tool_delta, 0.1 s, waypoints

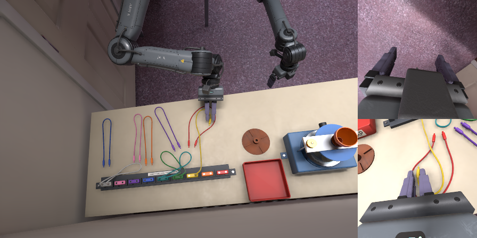R 24 839 325, -4 65 -76, -100 0 5, 14. L 374 1009 570, 0 100 0, -90 0 -44, 94. Base. Camera 1638, -12 93 35, 99 12 0

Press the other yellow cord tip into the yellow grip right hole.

R505501509500501500486 L503502499500500500500 B500500500
